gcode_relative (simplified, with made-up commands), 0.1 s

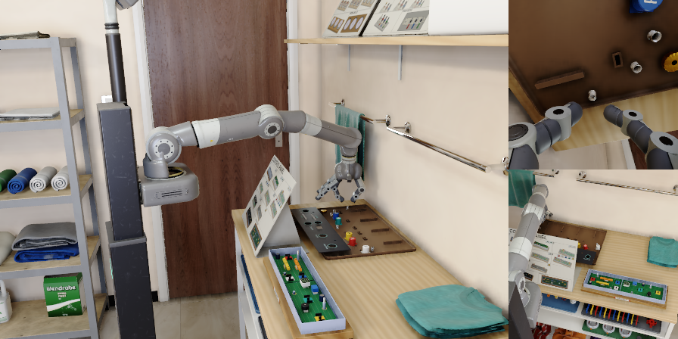R 844 85 60, 9 19 -98, -87 49 2, 25, tips 0 -25 176, 30 125 156, 0 23 178, -30 122 159. Base. Camera -190 -1717 738, 31 92 -26, 94 -33 -4

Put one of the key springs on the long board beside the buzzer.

G91 G1 X0.0 Y0.1 Z-3.2
M100 (ring) 0.0 -0.4 0.9
